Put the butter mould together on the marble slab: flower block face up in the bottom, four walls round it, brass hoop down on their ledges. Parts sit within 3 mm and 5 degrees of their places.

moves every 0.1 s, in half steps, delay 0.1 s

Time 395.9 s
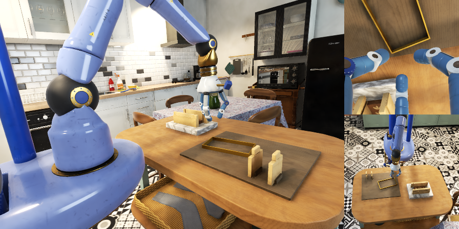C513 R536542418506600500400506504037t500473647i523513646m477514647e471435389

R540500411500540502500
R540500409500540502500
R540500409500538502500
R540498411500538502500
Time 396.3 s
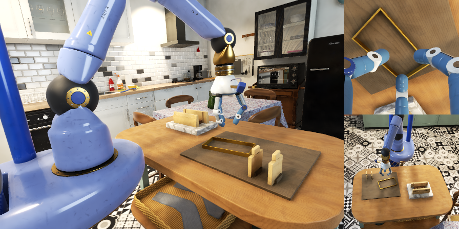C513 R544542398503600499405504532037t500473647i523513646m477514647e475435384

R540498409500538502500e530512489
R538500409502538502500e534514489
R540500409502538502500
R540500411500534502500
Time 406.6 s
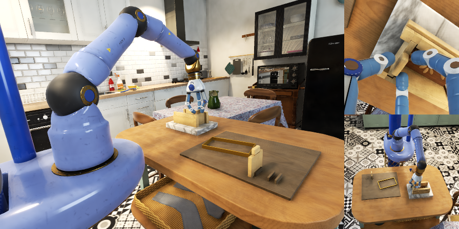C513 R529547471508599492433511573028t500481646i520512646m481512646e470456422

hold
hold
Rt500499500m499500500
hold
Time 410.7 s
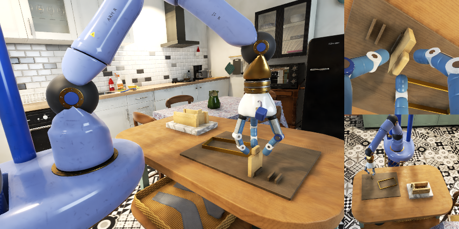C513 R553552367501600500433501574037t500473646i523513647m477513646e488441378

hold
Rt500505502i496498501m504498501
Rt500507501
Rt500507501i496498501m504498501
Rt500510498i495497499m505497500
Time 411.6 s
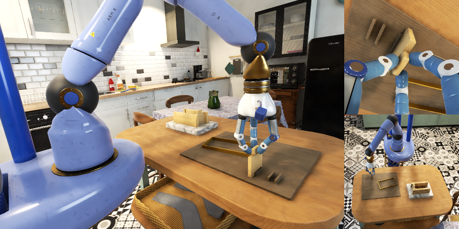C513 R553552367501600500433501574017t500487646i515510647m484510648e488441378

Ri494494498m506494498
Rt500510497i494492497m506492497
Rt500511496i494490496m506490496
Ri496489496m505489496
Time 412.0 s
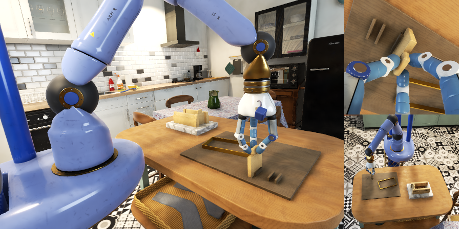C513 R553552367501600500433501574014t500489647i513510648m486510648e488441378

R500496500
R498474506
R496450518
R483442546
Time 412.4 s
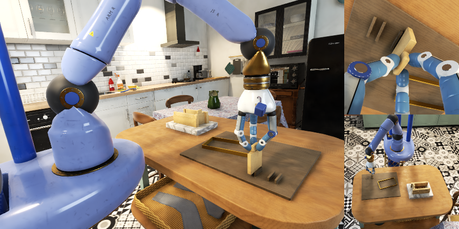C513 R553548368501600500433501574013t500489648i514509648m487509647e486440378

R475448574
R466460593498500500500
R466472599
R464478601
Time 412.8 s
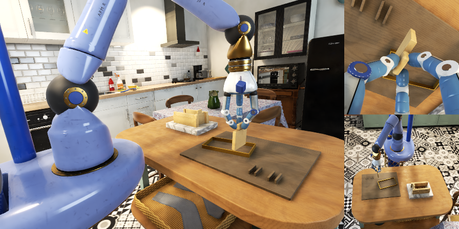C513 R547538384502600499433502574013t500488648i514509647m487509647e477435381

R464480601500500500500
R464478601500500498500
R464478601498500498500e471498529
R464478601e475502534
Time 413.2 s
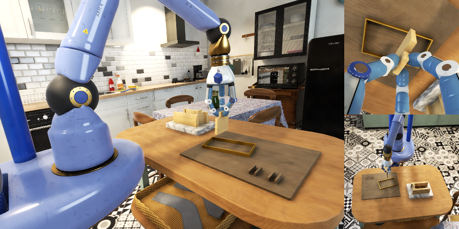C513 R539534406503600498433503574013t500488648i514509647m487509647e469433385

R464480603
R464480601500500500500
R464480601
R466478601500500500500
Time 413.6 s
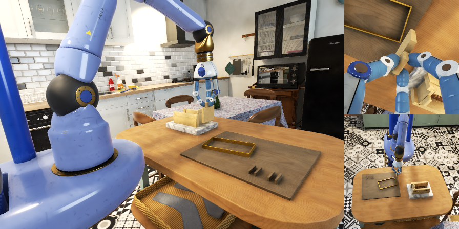C513 R531529428504600497433505574013t500488648i514509647m487509647e465433392

R466478601498500498500
R464480601
R464480601
R464478601500500500500
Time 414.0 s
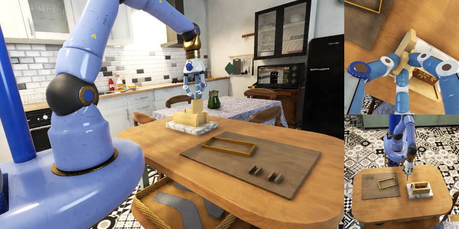C513 R524525450505600496433506574013t500488648i514509647m487509647e463437400

R464478601
R464480603500500498500e493538556
R466480601e495544560
R464482603500500498500
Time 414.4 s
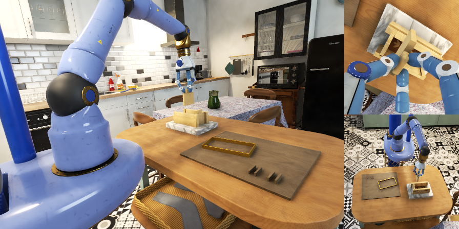C513 R516520472506600495433508574013t500488648i514509647m487509647e462443411

R466492599
R473522582
R483552558500502500500
R491560530
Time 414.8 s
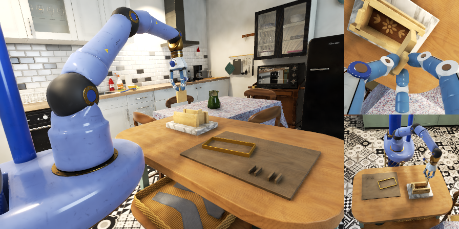C513 R509522491506600494434509574013t500488648i514509647m487509647e463455424

R496552510
R498528500
R500510498
R502500500
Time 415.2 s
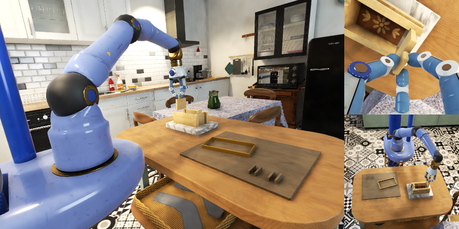C513 R508531494506600494434509575013t500488648i514509647m487509647e463460428

hold
hold
R500502500502500496500
R500504502502500494500
R498506502
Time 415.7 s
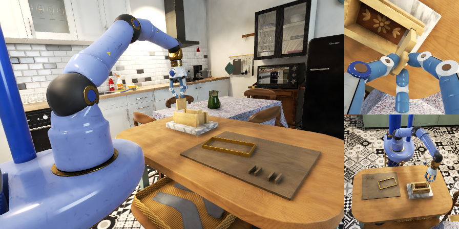C513 R509531494507600495434509575013t500488648i514509647m487509647e463460427

R500510500
R500512500
R500510500
R500510500
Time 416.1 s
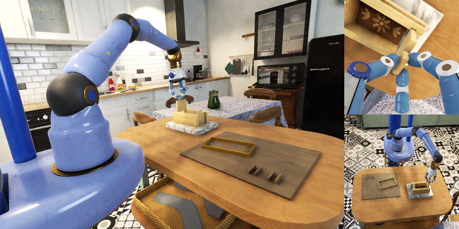C513 R508533494509599495434509575013t500488648i514509647m487509647e462460428

R500510498
R500512498
R500510500
R500510500
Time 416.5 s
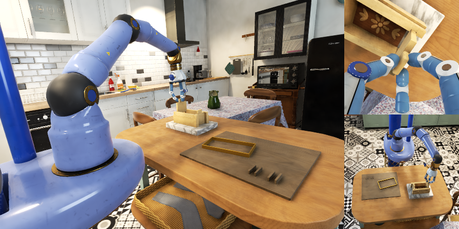C513 R508535494509599495434509575013t500488648i514509647m487509647e462460428

R500510500
R500512500
R500512500
R500510498
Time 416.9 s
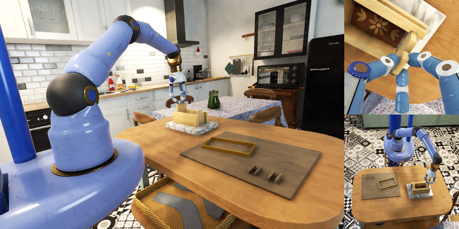C513 R508538494509599495434509575013t500488648i514509647m487509647e462461428

R500510498
R500510500
R500512500
R500512500
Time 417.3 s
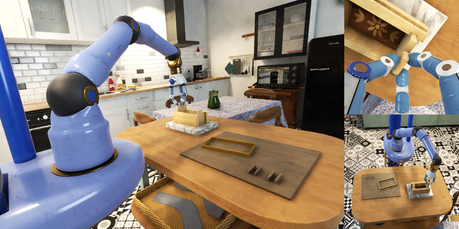C513 R508540494509599495434509575013t500488648i514509647m487509647e462461429

R500512500
R500510500
R500510498
R500510498
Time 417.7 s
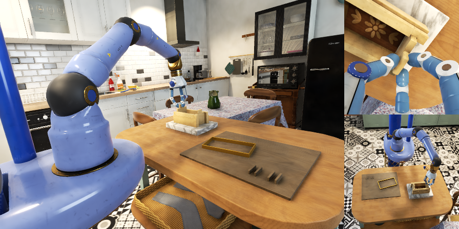C513 R508543494509599495434509575013t500488648i514509647m487509647e462462429

R500510500
R500510500
R500510500
R500510500
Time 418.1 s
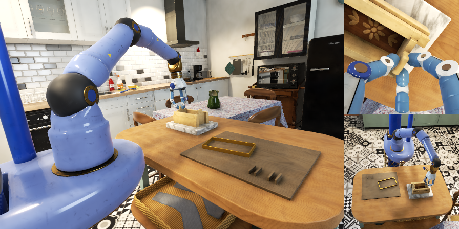C513 R508545494509599495434509575013t500488648i514509647m487509647e462462430

R500512500
hold
R500500500
R500500500
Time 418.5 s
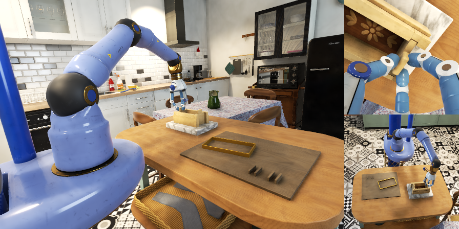C513 R508547494509599495434509575013t500488648i513508647m487509647e463463430

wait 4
Rt500506497i503502500m497502500
Rt500495499i504502499m496502499
Ri504502499m496502499
Rt500495499i505500499m495500499
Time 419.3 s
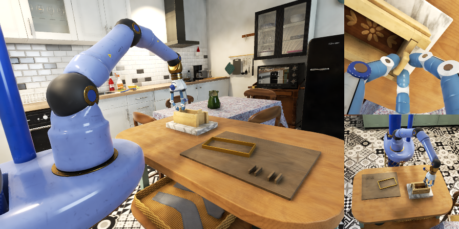C513 R509547494509599495434509575016t500488648i515511647m486511647e463463430

Rt500495499i506502500m494502500
Rt500495499i506503501m494503501
Rt500493500m496502501
Rt500492500
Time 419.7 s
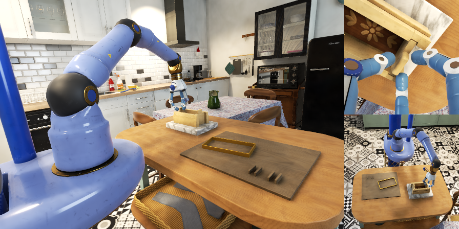C513 R508547494509599495434509575029t500481646i521512646m480512646e463463430

hold
Rt500497500m499500500
hold
hold
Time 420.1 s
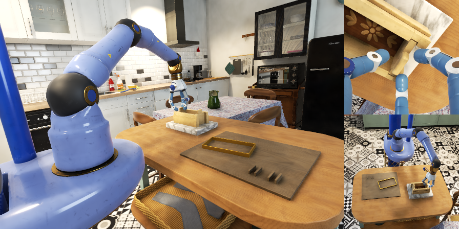C513 R508547494509599495434509575037t500473646i523513647m478513647e463463430

R500486500t500495500i505503499m495503499
R500470498t500489500i509505500m490506500
R504452492500502500500t500485500i513508500m486508500
R510444480500506500500t500483500i516509500m484509500
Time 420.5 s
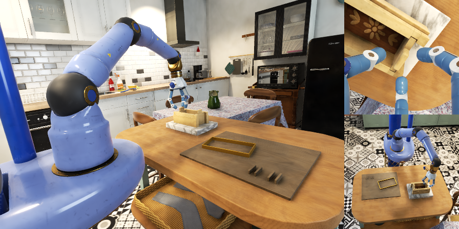C513 R508543494509600495435509575051t500466647i528517647m471517647e462462429

R525456452500518500500t500482500i517509500m484509500
R537476427500530502500t500482500i517509500m484509500
R541494417502538502500t500482500i516509500m484509500
R541504417502540502500t500482500i516510500m483510500
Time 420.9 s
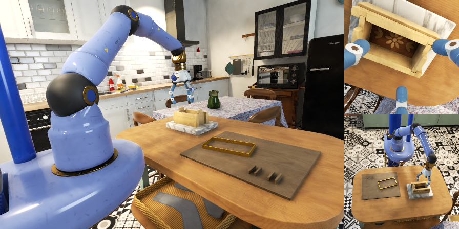C513 R514535482507600495447508585094t500444647i548527647m453527647e463454423

R541508417500540502500t500483500i516510500m483510500
R543510417500540502500t500487500i513508499m487507499
R541510417502540502500m493504499e508482474
R541510417502540502500t500497500e510484476
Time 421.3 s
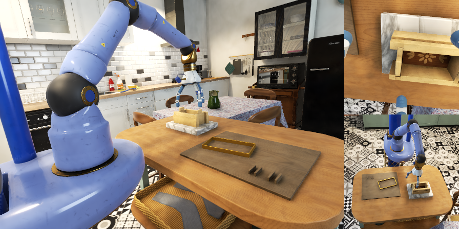C513 R524537464504600495475506597136t500424647i566538647m434538647e465448415

R541510417502540502500i501500500e514486476
R541510417502540502500
R541508419502538500500
R541508417502538500500
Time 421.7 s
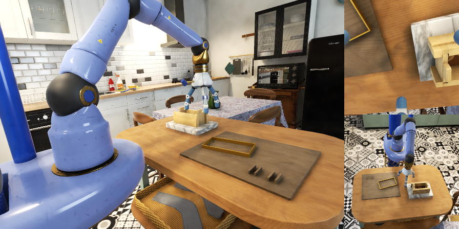C513 R532540447501600496504504600140t500422647i568539647m433539647e468445410

R541510417502540500500
R541510417502540500500
R541510419502540500500
R541514419502538500500
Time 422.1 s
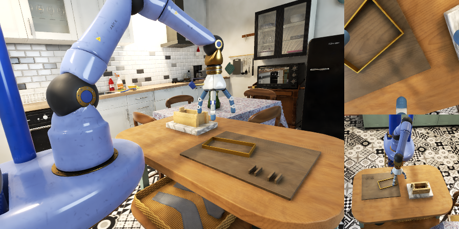C513 R541542429500600498533501594140t500422647i568539647m433539647e472443405

R537528425502536500500e526510492
R531540435502532500500
R521548458500522498500
R510548478500510498500
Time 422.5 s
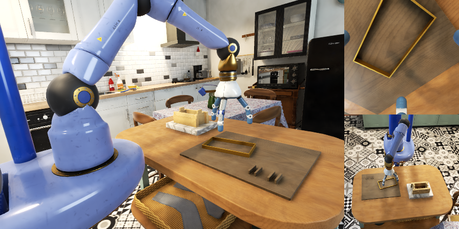C513 R549549414500600500556500583140t500422647i568539647m433539646e479445402

R502530494
R500510498500500500500
hold
hold
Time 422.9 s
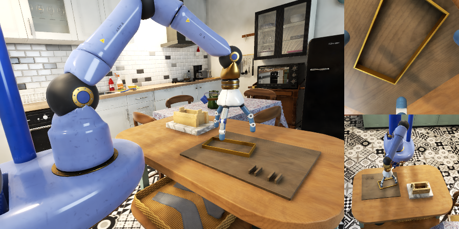C513 R550554412500600500558500582140t500422647i568539647m433539646e482447403

R500518504
R500538504500500498500
R502548502
R502544500502500498500
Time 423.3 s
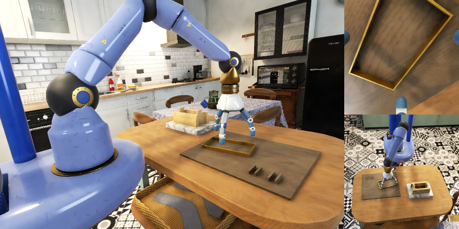C513 R550559413501600500558500582140t500422647i568539647m433539646e483449404

R500534500
R498522500
R500512500
hold
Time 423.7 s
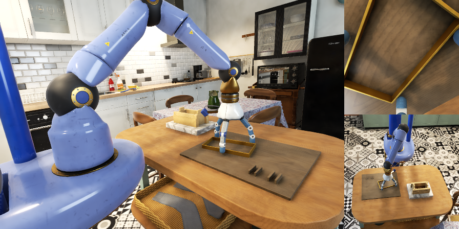C513 R550566413501600501558499582140t500422647i568539647m433539646e486452405

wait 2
Rt500503501i495497502m506497502
Rt500511504i491495503m509495503
Rt500511503
Rm507496501
